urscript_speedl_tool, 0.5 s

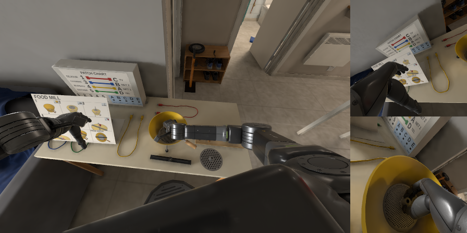R -39 694 376, 1 100 4, -42 -4 91, 16, tips 15 28 124, 24 60 126, 6 60 126, -10 42 59, -22 40 54. L -350 439 238, 0 100 0, 27 0 -96, 96, tips 15 12 123, 21 -106 124, 4 -106 125, -13 -107 122, -28 -104 102. Base. Head -16 54. Camera 1468, 0 81 58, 100 0 0

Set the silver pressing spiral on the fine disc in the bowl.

speedl(in_tool([-0.033, -0.011, -0.083, -0.04, 0.02, 0.32]), a=5) # right
rq_move(157) # right
set_thumb([-0.001, -0.021, 0.001]) # right
set_index([0.000, 0.026, 0.001]) # right
set_middle([0.000, 0.028, 0.000]) # right
set_ring([0.000, -0.001, 0.006]) # right
set_little([-0.001, 0.000, 0.004]) # right
speedl(in_tool([0.000, 0.000, 0.000, 0.00, 0.00, 0.00]), a=5) # left
rq_move(0) # left
set_thumb([0.000, 0.000, 0.000]) # left
set_index([0.000, 0.000, 0.000]) # left
set_middle([0.000, 0.000, 0.000]) # left
set_ring([0.000, 0.000, 0.000]) # left
set_little([0.000, 0.000, 0.000]) # left
set_base([0.000, 0.000, 0.000])
set_head([0.00, 0.00])
